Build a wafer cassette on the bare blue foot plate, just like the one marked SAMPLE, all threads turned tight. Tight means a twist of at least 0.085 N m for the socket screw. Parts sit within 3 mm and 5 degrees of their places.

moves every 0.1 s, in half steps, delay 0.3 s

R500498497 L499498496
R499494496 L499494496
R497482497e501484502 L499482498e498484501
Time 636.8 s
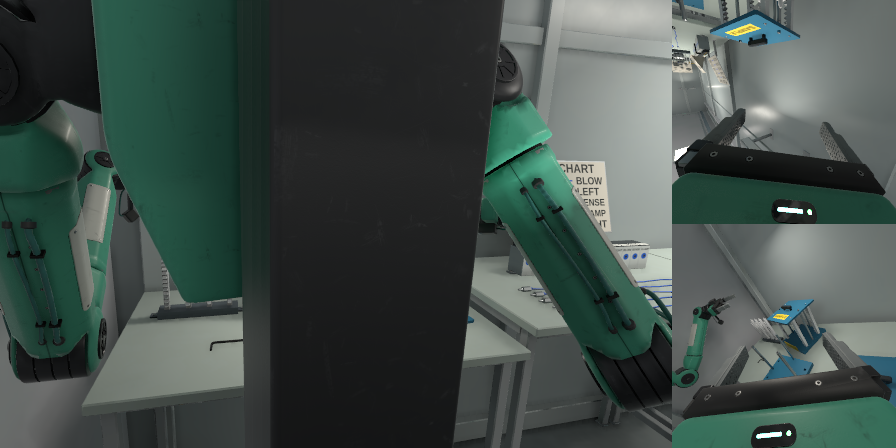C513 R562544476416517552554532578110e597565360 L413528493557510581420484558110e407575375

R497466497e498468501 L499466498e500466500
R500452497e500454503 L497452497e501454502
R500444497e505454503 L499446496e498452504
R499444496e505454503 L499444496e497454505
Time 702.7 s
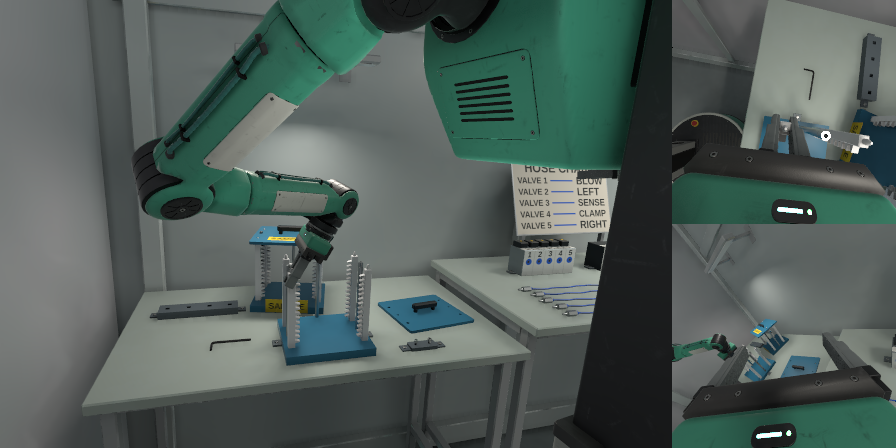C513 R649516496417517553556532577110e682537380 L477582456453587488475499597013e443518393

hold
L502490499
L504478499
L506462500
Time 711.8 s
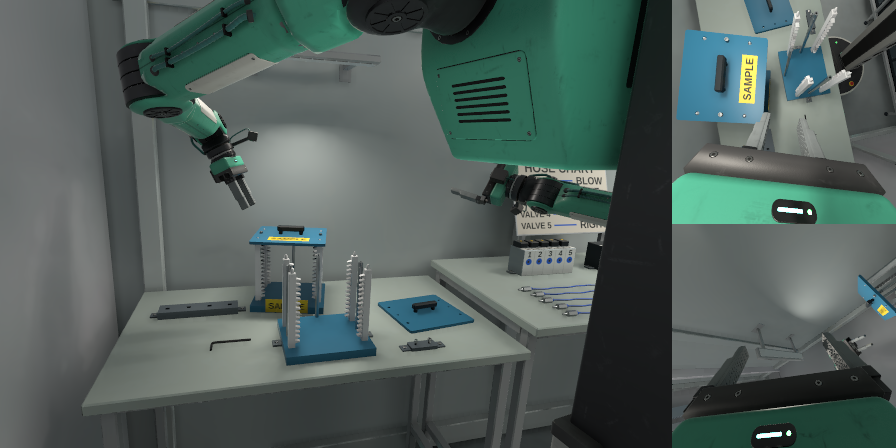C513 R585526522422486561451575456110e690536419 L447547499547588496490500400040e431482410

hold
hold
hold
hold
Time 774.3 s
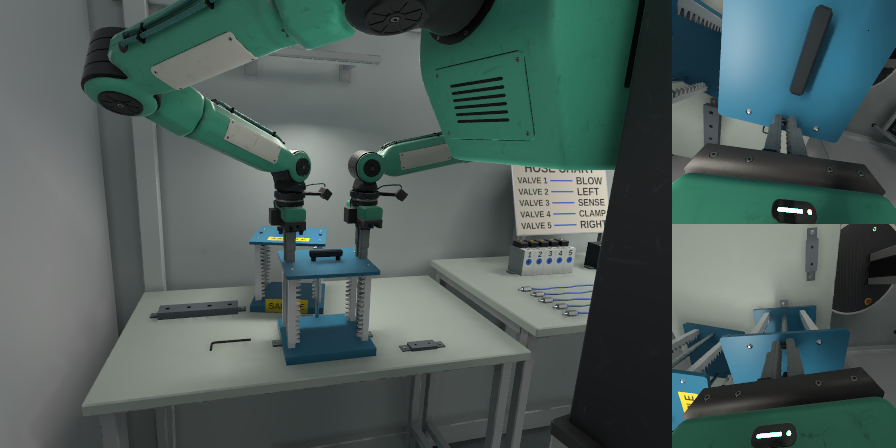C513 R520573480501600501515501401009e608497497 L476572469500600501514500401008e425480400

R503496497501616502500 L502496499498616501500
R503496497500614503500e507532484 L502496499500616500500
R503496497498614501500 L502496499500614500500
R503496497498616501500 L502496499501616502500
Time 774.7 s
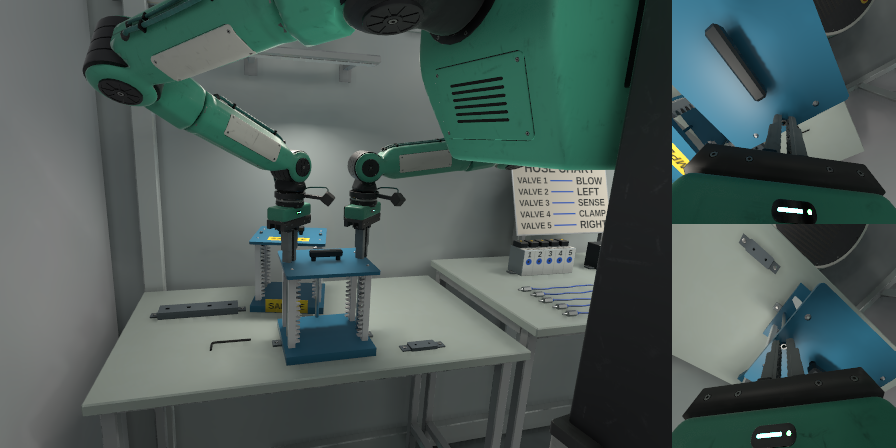C513 R520573480501600502436502423009e610505493 L476572469500600500436500423008e426476402

R503496497500616503500e503536479 L502496499501616502500e504480515
R503496497501616502500 L502494499501616502500
R503496497498608501511 L502494499498608501512
R503496497498568501500 L502494499498568501500
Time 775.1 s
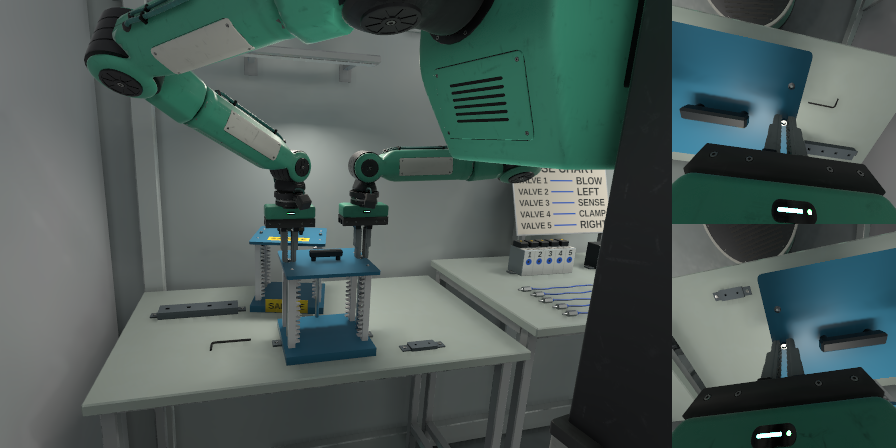C513 R520573480501600502400501495009e611512489 L476572469500600501400500495008e426472404

R503496497500518500500 L503496497500518500500
R503498497500458500500 L504500499501458502500
R502498499500412500500e495464525 L503500500501412502500e502512499
R502500499500390500500 L502500499500390500500
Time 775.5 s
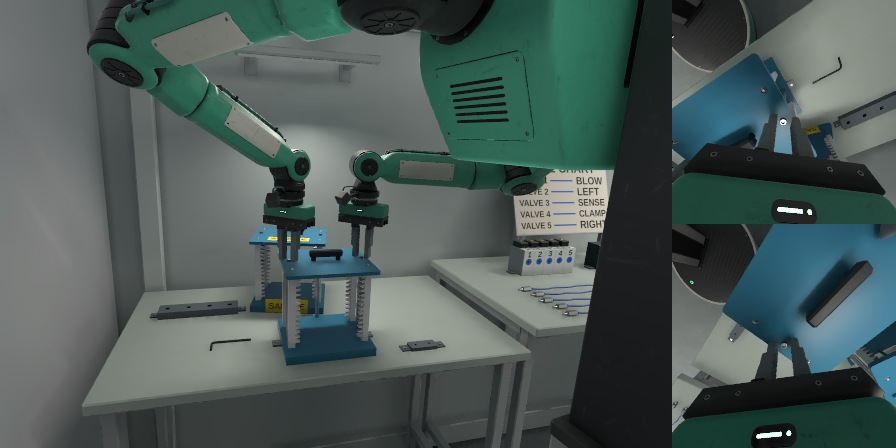C513 R520573480501600501410501543020e612517486 L476572469500600501410500543020e426470405

R503498500500384500500 L502498499502386499500
R504498499500384500500e492460525 L503498497502384499500e499518493
R504498499500386500500 L503498497500386500500
R503498500500384500500 L504498499500384500500
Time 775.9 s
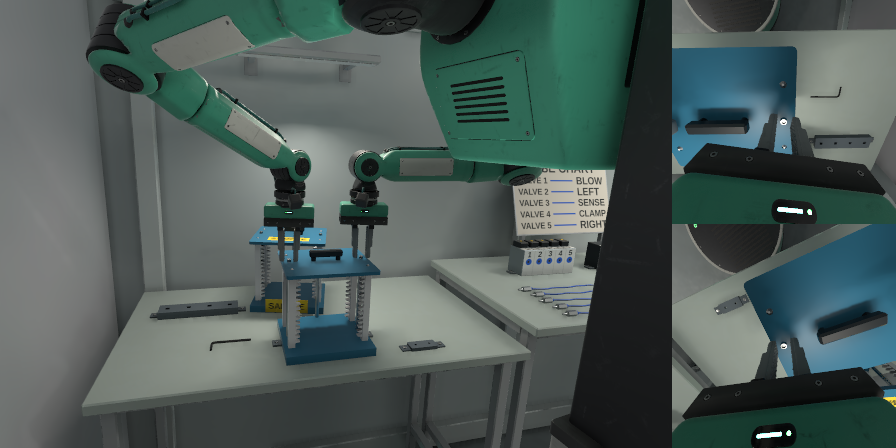C513 R520573480501600501404501473020e611510490 L476572469500600501404500473020e426473403

R503498500500384500500e489464517 L504498499500384500500e503518495
R502498499502384499500 L502498499500384500500
R502498499502386499500 L502498499500386500500
R503498497500384500500e488466513 L503500497501384502500e503520495
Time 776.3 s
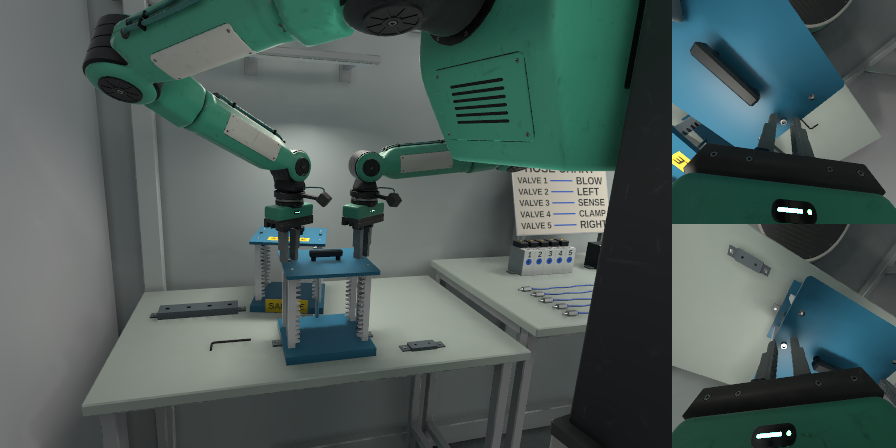C513 R520573480501600501455501411020e610502495 L476572469500600501455501411020e425477401

R504498499500386500500 L504498499501386502500
R503496500500384500500 L503496500500384500500
R502498499500386500500 L502498499502384499500e502518493
R502498499502386499500 L502498499502386499500
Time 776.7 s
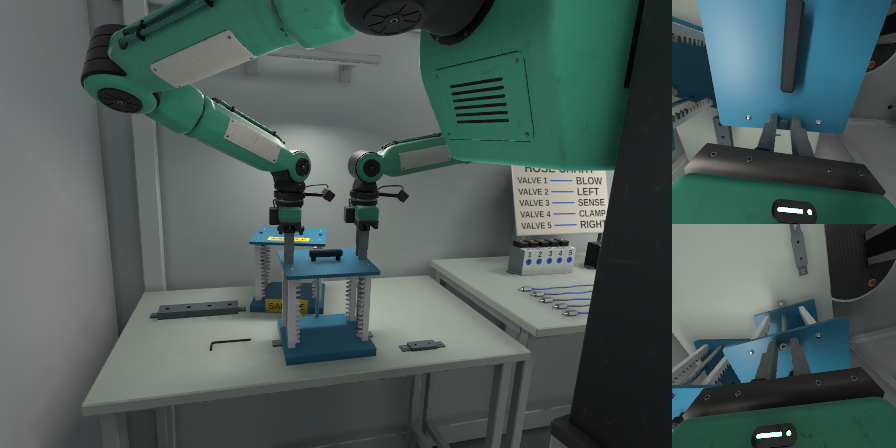C513 R520573480501600502536501407020e607495498 L476572469499600501536501407020e425481400

R503498500502384499500e485468507 L503498497500386500500
R504498499500384500500 L503500497500386500500
R503498500500386500500 L504498499500384500500
R504500499500384500500 L503498500500384500500e503520495
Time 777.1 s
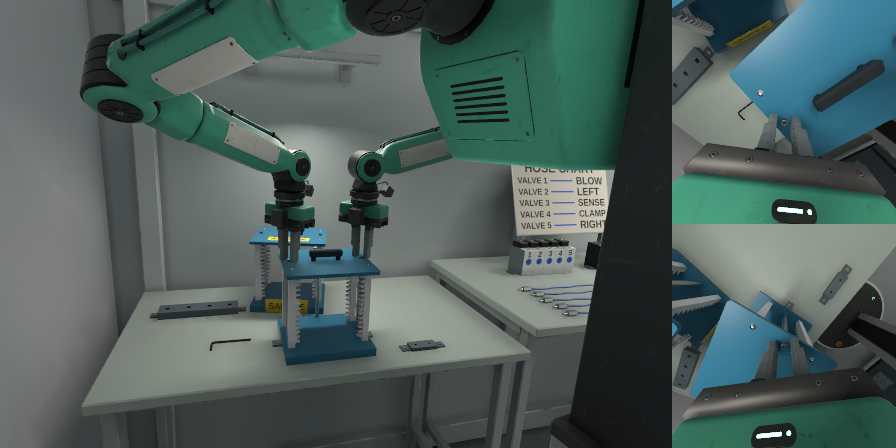C513 R520573480501600502593500464020e605489499 L476572469500600501593500464020e426485397

R502496499502384499500e485474504 L503498500501384502500
R504498499502384499500 L502498499501384502500
R502496499500394500500 L503498497502392499500
R503498497500432500500 L503498497502432499500
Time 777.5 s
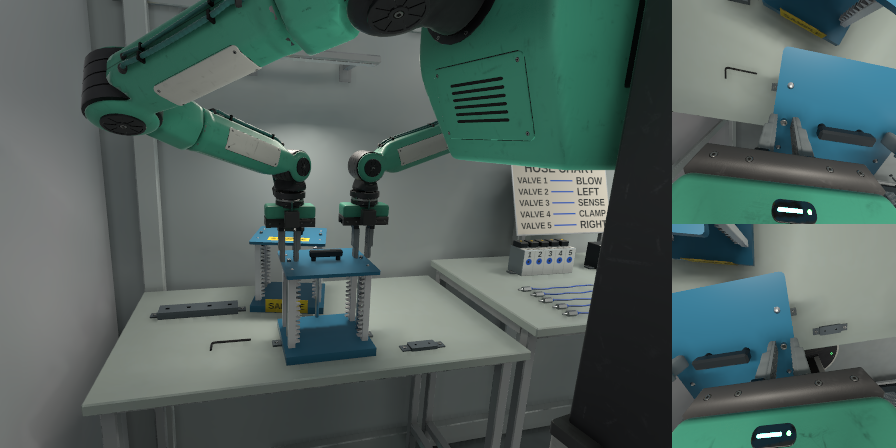C513 R520573480501600502589498545020e603484501 L476572469499600501589500545020e426489395

R502498499500474500500 L504498499500474500500
hold
R503498500500500500480 L503498500500500500480
R504498499
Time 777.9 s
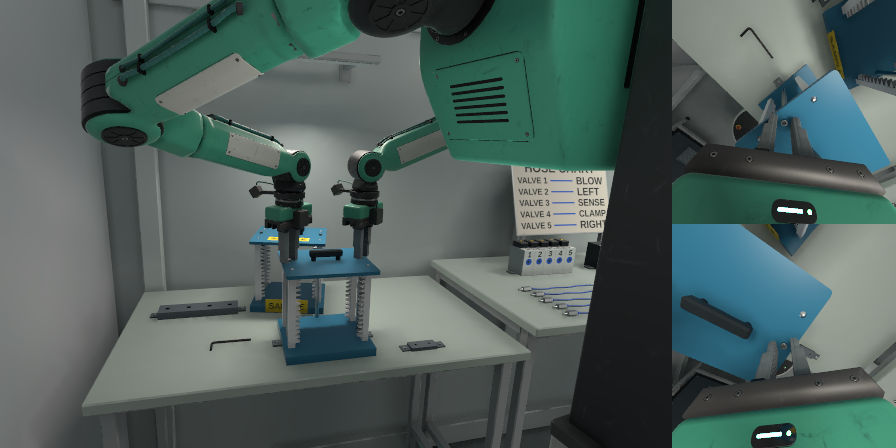C513 R520573480501600502556498583020e602481501 L476572469500600501556500583020e427492394

hold
hold
hold
hold
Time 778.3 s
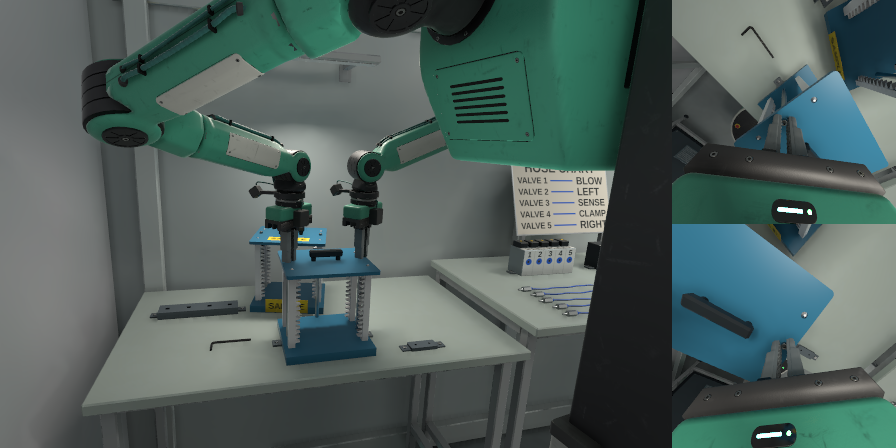C513 R520573480501600502556498583009e602481501 L476572469500600500555500583009e427492394

R504500499500546500500e499504498 L503498500501548502500e499486511
R504500499500594500500 L503498500501594502500
R504500499498614501500 L503498500500614500500
R504500499498616501500 L502498499498614501500e499480514
R504500499500616500500 L502498499498614501500
R503500497500616500500e505524493 L502496499500616503500
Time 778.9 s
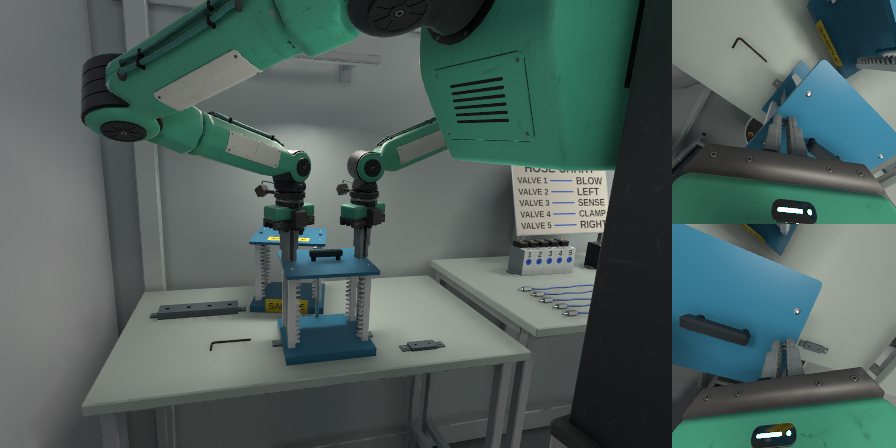C513 R520573480501600502585498553009e603484500 L476572469500600501585500553009e426489395

R503500497500614500500 L502496499501616502500
R503500497498616501500 L502496499500616500500e500478516
R502498499500616503500 L502496499498616501500
R502498499501614502500 L502496499500614503500
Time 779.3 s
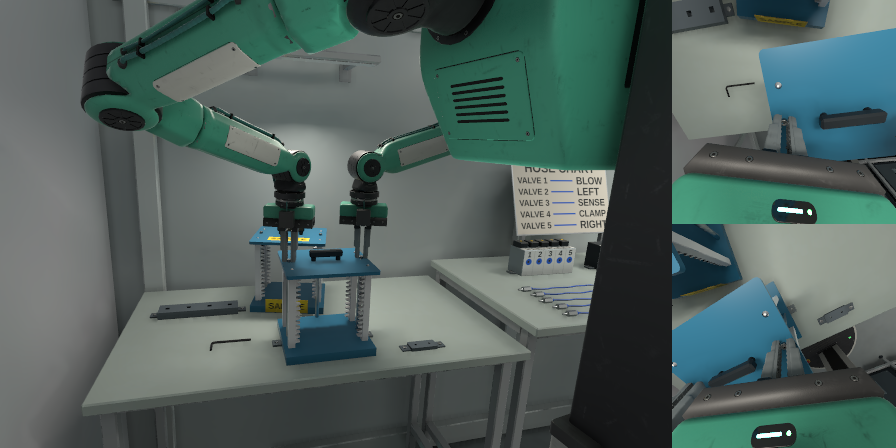C513 R520573480501600502596499473009e605489499 L476572469500600501596500473009e426485397

R502498499500614500500e507528489 L502496499500614503500e500480516
R502498499498616501500 L502496499500616500500
R502498499500616503500 L502496499500616500500
R502498499500616503500e508532488 L502496499500616503500e503480513
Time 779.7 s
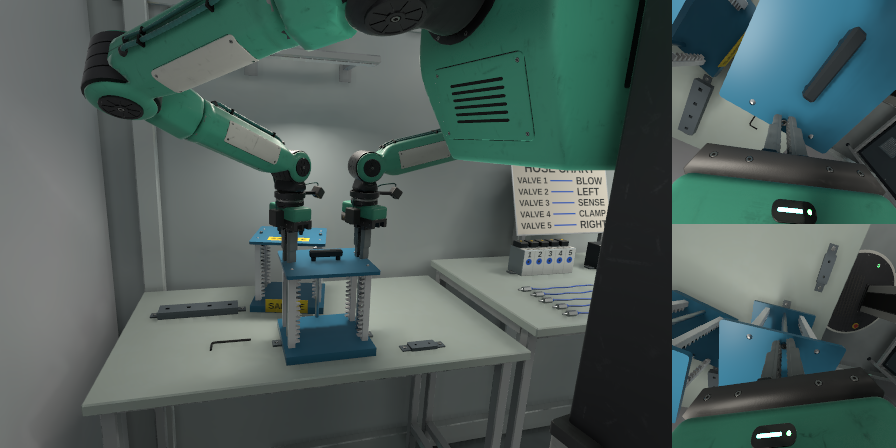C513 R520573480501600502545501411009e607495497 L476573469500600501545501411009e425481399

R502498499500616503500 L502496499500614503500
R502498499500616500500 L502496499498616501500
R502498499498614501500 L502496499500614500500e503484513
R502498499500616503500 L502496499500616500500
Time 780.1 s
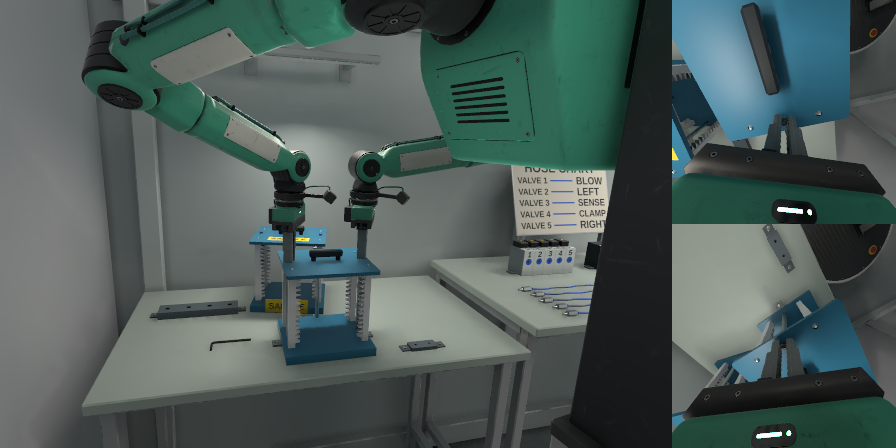C513 R520573480501600502464502407009e609502495 L476573469500600501463501407009e426477402

R502498499501616502500e504534481 L502496499501616502500
R502498499500616500500 L502496499501616502500
R502498499498614501500 L502496499498614501500e504482515
R502498499500608503511 L502496499498608501511
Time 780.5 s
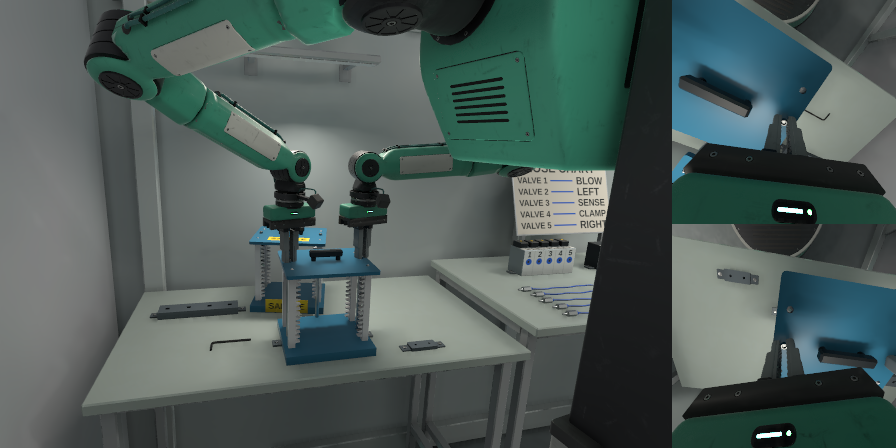C513 R520573480501600502406502465009e611510491 L476573469500600501406500465009e426473403

R502498499501568502500 L502496499498570501500
R503498497500516500500 L503498497500518500500
R503498497500458500500e496480514 L503498497500458500500e503504503
R503498497500414500500 L503498497500412500500
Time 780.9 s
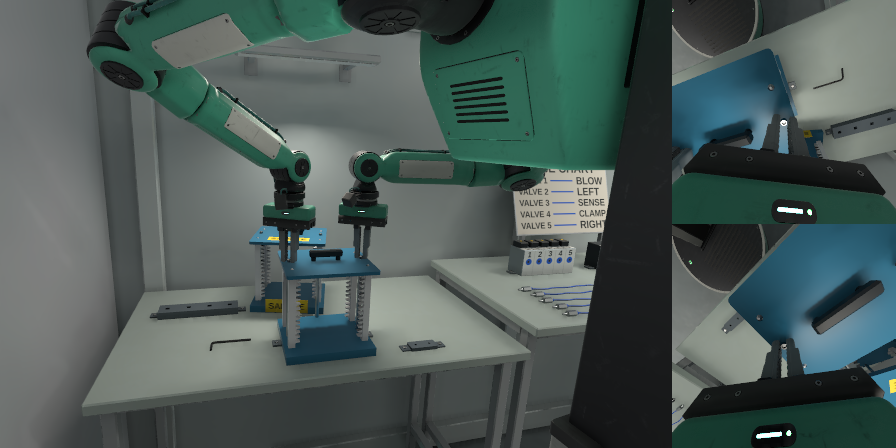C513 R520573480501600501409500541020e612517486 L476572469500600501409500540020e426470405

R503498500500390500500 L504498499501390502500
R504500499500384500500e492460525 L502500499501384502500e500518494
R503498500500384500500 L502498499502384499500
R502496499500384500500 L502498499502384499500
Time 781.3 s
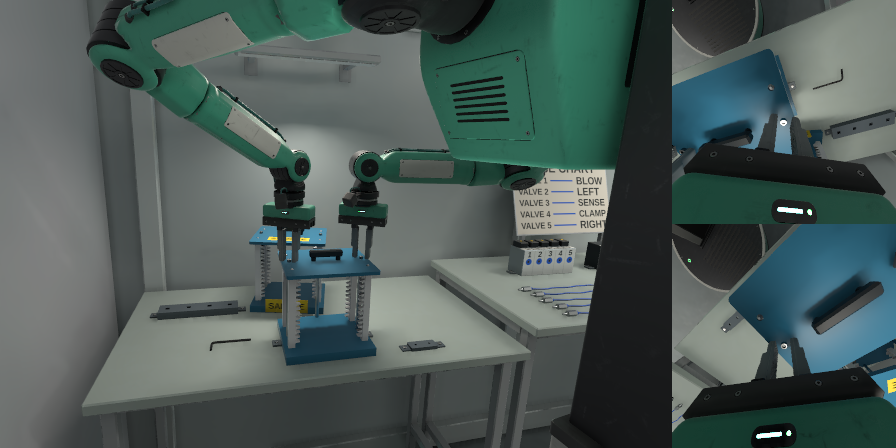C513 R520573480501600501400501505020e611512489 L476572469500600500400500505020e426472404

R502498499502386499500e490464519 L504498499500386500500e502518496
R503498497502386499500 L504498499500386500500
R504498499500384500500 L503498500500384500500
R504498499499386498500e489464515 L502498499500384500500e500518494
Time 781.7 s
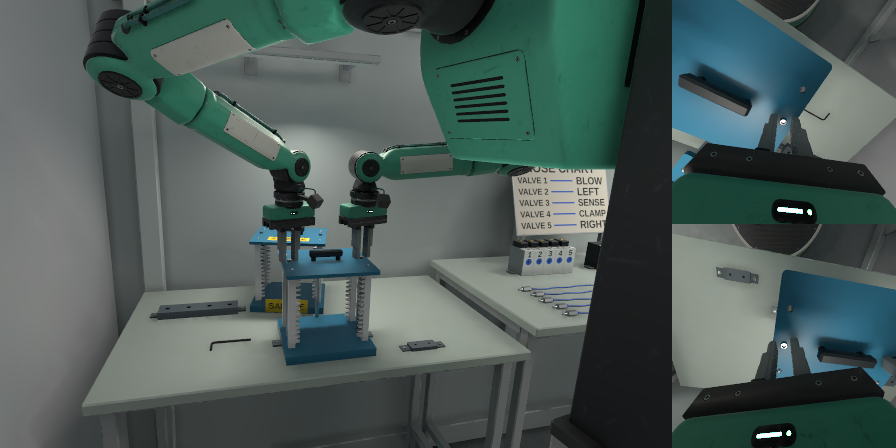C513 R520573480501600501430501429020e610504494 L476572469500600501430501429020e425476402

R503498500500384500500 L503498497500384500500
R502498499500384500500 L504498499501386502500
R503498497502384499500 L504498499501384502500e503520495
R502496499502384499500 L502498499500384500500
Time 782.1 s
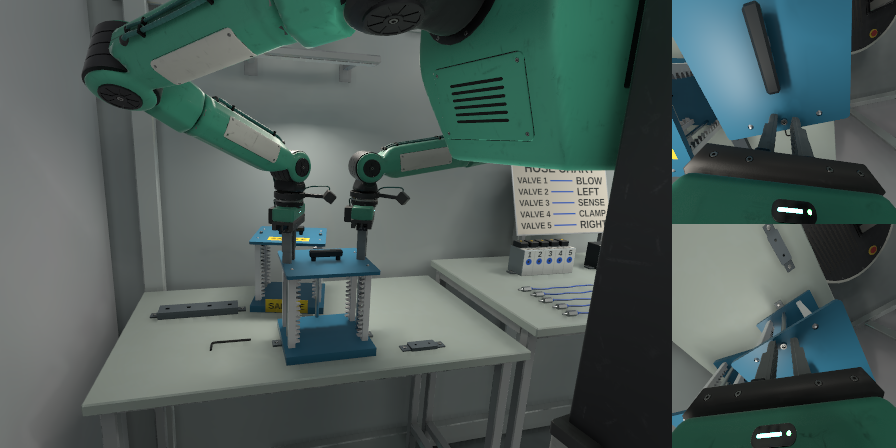C513 R520573480501600501505501400020e608496497 L476572469500600501505501400020e425480400

R503498500500384500500e486468509 L502498499502384499500
R503500500500384500500 L502500499502384499500
R503498500500386500500 L503498500500386500500e505520496
R503498497502384499500 L503498497500384500500
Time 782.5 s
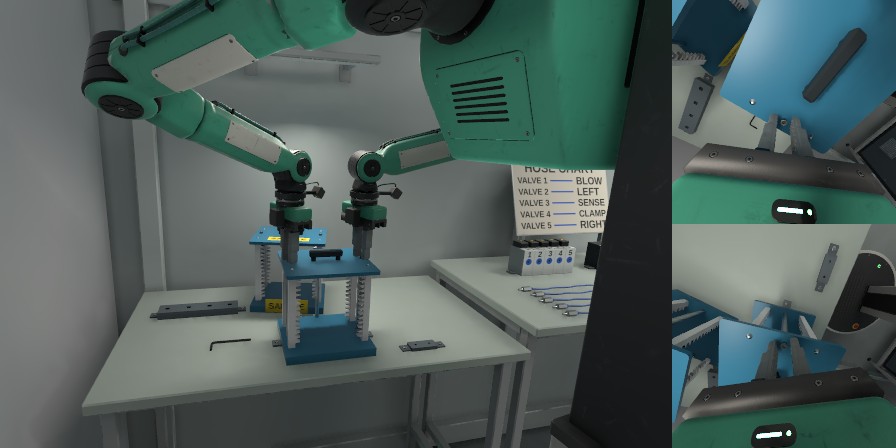C513 R520573480501600502578500437020e606490499 L476572469500600501578501437020e426484398

R504498499502386499500 L504498499501386502500e505518496
R504498499500386500500 L503500497502384499500
R503498500500386500500e487476503 L503498500502384499500
R503498500500392500500 L503498497500394500500
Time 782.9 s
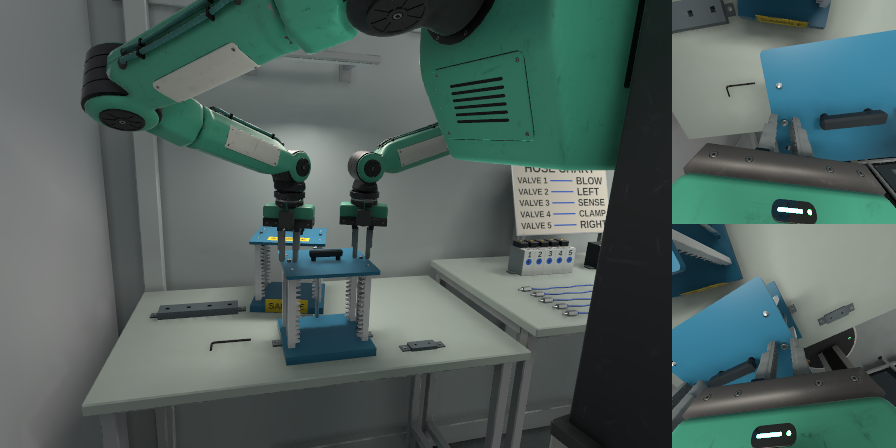C513 R520574480501600502599499515020e603485500 L476573469500600501599500515020e426488396

R502498499500430500500 L504498499500432500500
hold
R503498497500496500500
R502496499500500500480 L503496500501500502480
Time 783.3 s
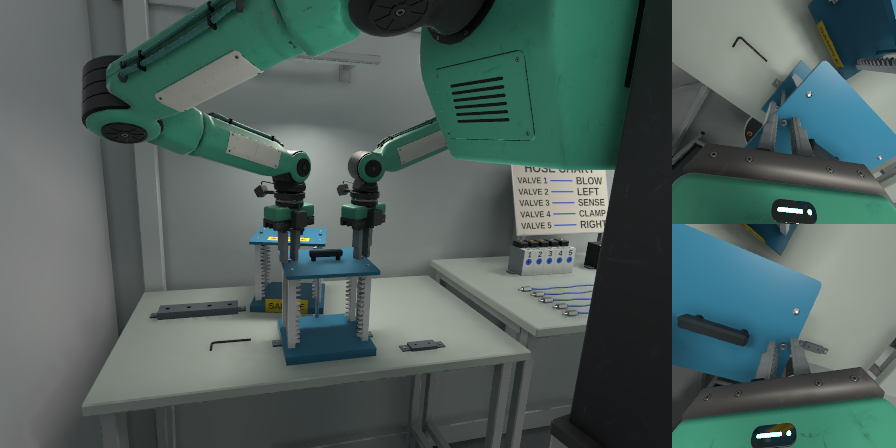C513 R520574481501600502560498580020e602481501 L476573469500600501560500580020e427492394

hold
L503498497500500500500
Le501494507
hold
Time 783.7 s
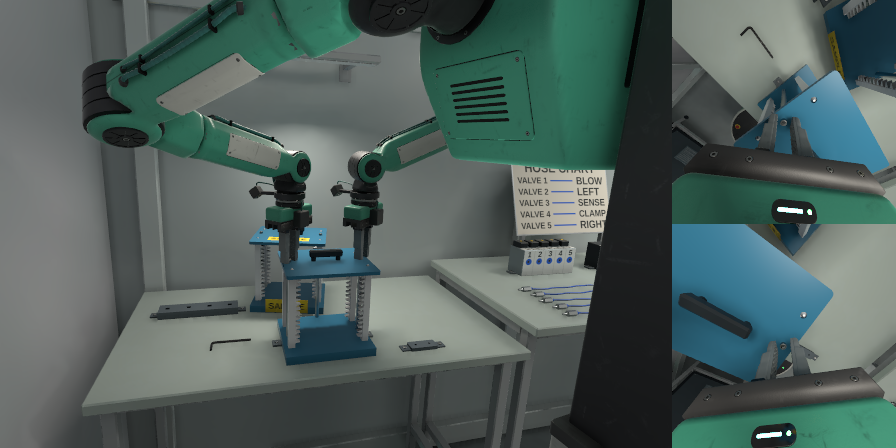C513 R520573480501600501555498583010e601481501 L476573469499600501556500583009e427492394

hold
hold
R504500499500546500500 L504498499500546500500
R504500499500594500500 L504498499500592500500
